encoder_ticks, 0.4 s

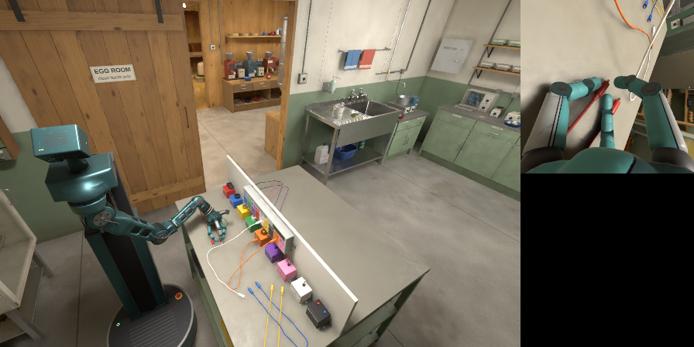R joints -110 28 80 -38 -83 151, 93 481 881, 82 -2 -57, 27 -87 41, 24, tips 0 -20 152, 18 10 153, -18 10 152. Torso joints 644. Base. Camera 985 194 1943, -71 43 -56, 50 87 3
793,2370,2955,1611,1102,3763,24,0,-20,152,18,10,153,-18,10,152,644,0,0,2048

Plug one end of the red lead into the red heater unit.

794,2368,2943,1612,1112,3770,7,0,-13,151,10,6,150,-10,6,150,644,0,0,2048
